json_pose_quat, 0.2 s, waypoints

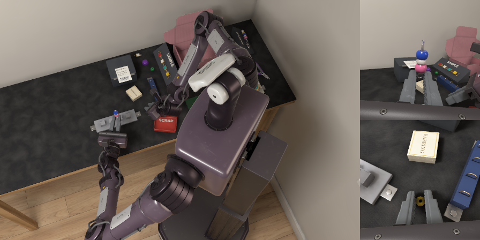R 437 -180 19, 66 -10 -74, -15 -99 1, 14. L 482 -14 142, 42 -91 4, -91 -42 0, 11. Base. Camera -70 465 1521, 21 -39 -90, -87 -50 2
{"right": {"position": [0.437, -0.180, 0.019], "rotation": [0.029, 0.932, -0.068, 0.356], "gripper": 0.014}, "left": {"position": [0.482, -0.014, 0.142], "rotation": [0.389, 0.584, -0.371, 0.608], "gripper": 0.011}, "base": [0.000, 0.000, 0.000]}

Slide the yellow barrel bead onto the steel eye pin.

{"right": {"position": [0.431, -0.172, 0.048], "rotation": [0.025, 0.932, -0.060, 0.356], "gripper": 0.010}, "left": {"position": [0.482, -0.015, 0.142], "rotation": [0.388, 0.584, -0.372, 0.609], "gripper": 0.000}}
